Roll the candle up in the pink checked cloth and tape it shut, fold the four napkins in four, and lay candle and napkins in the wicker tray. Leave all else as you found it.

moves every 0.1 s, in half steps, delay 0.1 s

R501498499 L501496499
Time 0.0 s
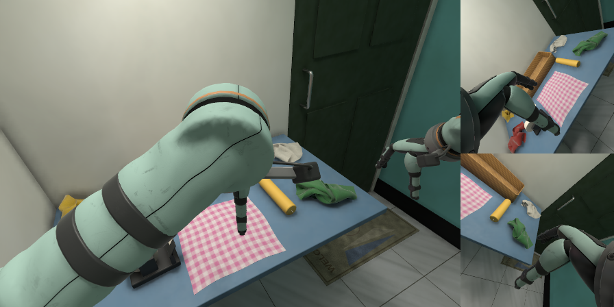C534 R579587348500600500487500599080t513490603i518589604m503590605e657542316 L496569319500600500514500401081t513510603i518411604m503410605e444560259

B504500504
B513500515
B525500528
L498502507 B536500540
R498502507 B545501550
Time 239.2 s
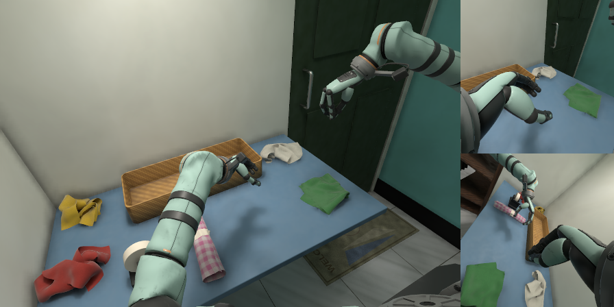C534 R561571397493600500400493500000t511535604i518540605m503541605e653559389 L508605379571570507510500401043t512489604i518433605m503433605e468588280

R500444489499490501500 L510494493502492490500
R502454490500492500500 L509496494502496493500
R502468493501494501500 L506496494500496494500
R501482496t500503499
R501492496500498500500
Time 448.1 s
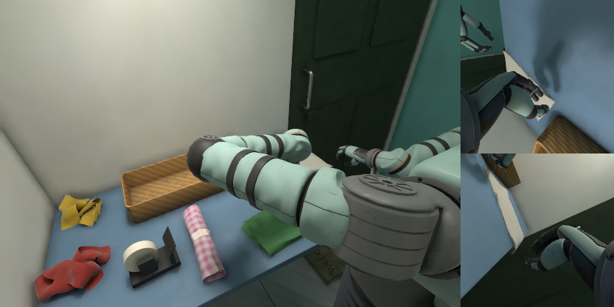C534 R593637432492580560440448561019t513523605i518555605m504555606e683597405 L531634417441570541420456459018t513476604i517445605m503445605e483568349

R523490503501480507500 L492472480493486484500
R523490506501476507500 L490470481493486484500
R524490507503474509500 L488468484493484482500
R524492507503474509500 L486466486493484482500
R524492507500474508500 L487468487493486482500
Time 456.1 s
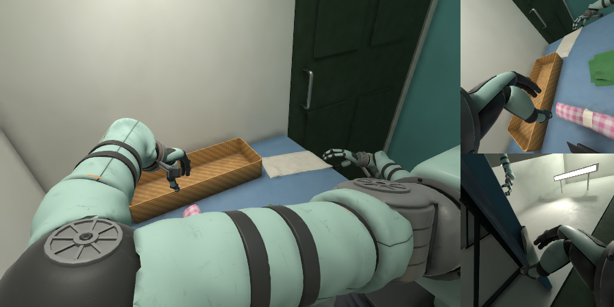C534 R586651447410542512457410492049t513508605i518570606m504570606e637632378 L462591363502600509474509404040t513487604i518434605m503435605e475537269

R499496499
R494496497
R492496497
R489496497
R486496497
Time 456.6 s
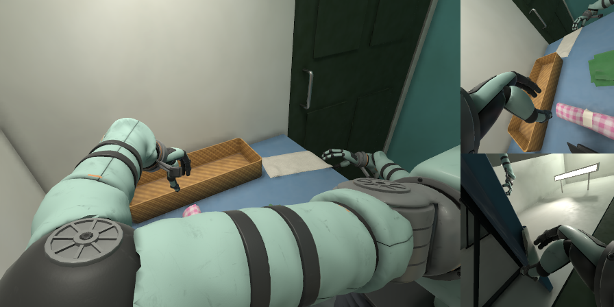C534 R584651447410542512457410492049t513508605i518570606m504570606e636632378 L462591363502600509474509404040t513487604i518434605m503435605e475537269

R485494496
R483494494
R483496494
R485496496
R489494497
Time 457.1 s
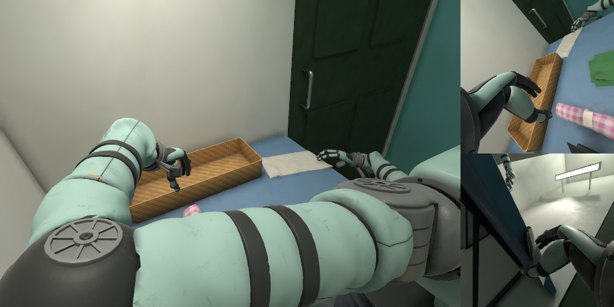C534 R579650446410542512457410492049t513508605i518570606m504570606e634632377 L462591363502600509474509404040t513487604i518434605m503435605e475537269

R496490499
R501486499
R504486499
R504486499
hold
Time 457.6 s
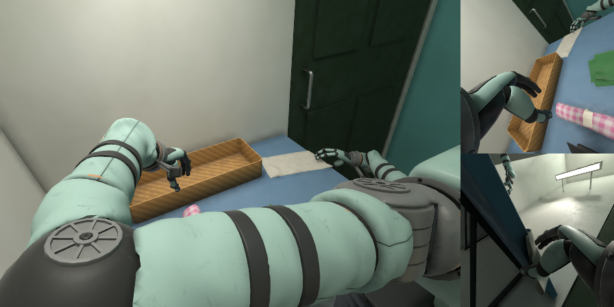C534 R578648446410542512457410492049t513508605i518570606m504570606e633633376 L462591363502600509474509404040t513487604i518434605m503435605e475537269

hold
hold
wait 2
R504498501
hold
hold
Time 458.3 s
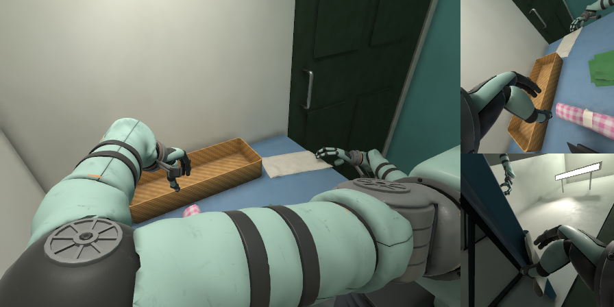C534 R578647446410542512457410492049t513508605i518570606m504570606e633633376 L462591363502600509474509404040t513487604i518434605m503435605e475537269

hold
R504496499t500505500i500496500m500495500
R506496500
R506496500m500494500
R507496499t500504500i500494500m500494500
R508496500t500504500i500494500m500494500
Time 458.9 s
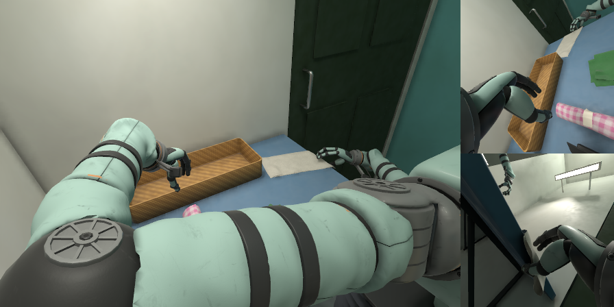C534 R579647446410542512457410492040t513512605i518566606m504565606e633633376 L462591363502600509474509404040t513487604i518434605m503435605e475537269

R508496500t500504500i500494500m500494500
R508496500t500505500i500493500m500494500
R508496500t500505500i500493500m500494500
R507496499t500505500i500493500m500494500
R507496499t500506499i500493499m500494499
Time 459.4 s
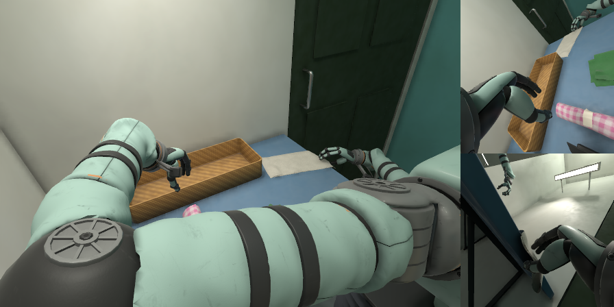C534 R580647447410542512457410492024t513519605i518556606m504556606e634633376 L462591363502600509474509404040t513487604i518434605m503435605e475537269

R508496500t500506499i500493499m500494499
R508498500t500505500i500493500m500494500
R508498500t500504500
R510496499t500504500i500494500m500495500
R508498500t500505500i499492499m500494500
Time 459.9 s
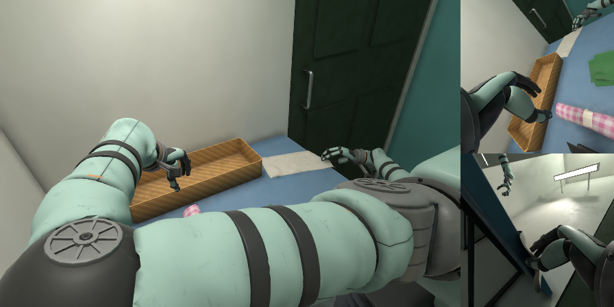C534 R582647447410542512457410492010t513526605i518549606m504548606e635633376 L462591363502600509474509404040t513487604i518434605m503435605e475537269

R508498500t499505500i499492498
Rt499505500i500492498m500495500
R504496499t500505500m500494500
Rt500506500
R503498500t500507499
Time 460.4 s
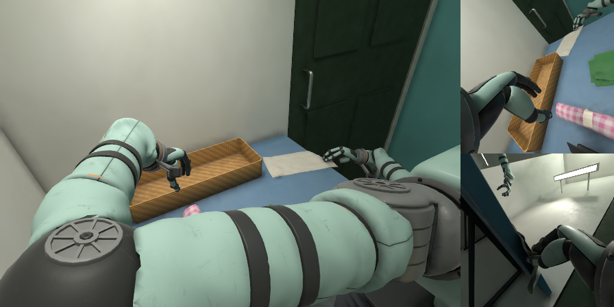C534 R583647447410542512457410492000t513530605i519541605m504540606e636633376 L462592363502600509474509404040t513487604i518434605m503435605e475537269

Rt500507498i499495498m500497498
Rt501515495i498490496m500494497
Rt502522491i497486493m501492495
Rt502525490i497485493m501491495
hold
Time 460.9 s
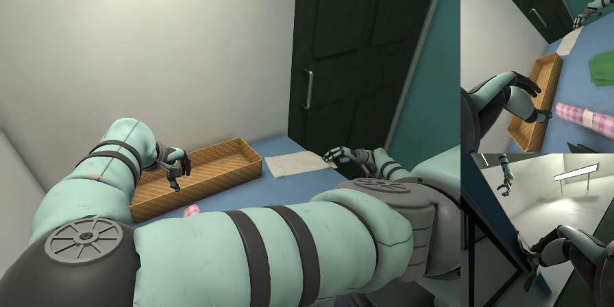C534 R583647447410542512457410492000t513531605i519540605m505540606e636633376 L462591363502600509474509404040t513487604i518434605m503435605e475537269

Rt502524490
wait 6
Ri498485493
hold
hold
hold
hold
R501486499500500497500
R500474497500500494500
